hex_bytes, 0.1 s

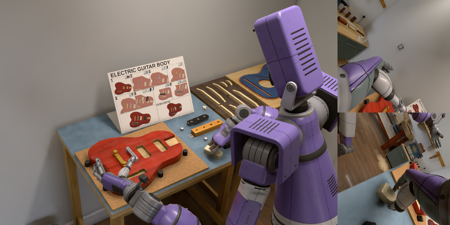R 263 1152 1334, -32 92 23, -59 0 -81, 17, tips 15 24 124, 16 68 125, 6 44 69, -10 40 61. L -134 872 940, -5 0 100, 99 -12 5, 96, tips 15 12 123, 21 -106 124, 4 -106 125, -13 -107 122. Base. Camera 1181, 3 58 81, 100 -5 0

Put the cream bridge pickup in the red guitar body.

7ED7FB7DE800800800F918008008008008008008008008008008007F4800800800800800800000800800800800800800800800800800800800800800800
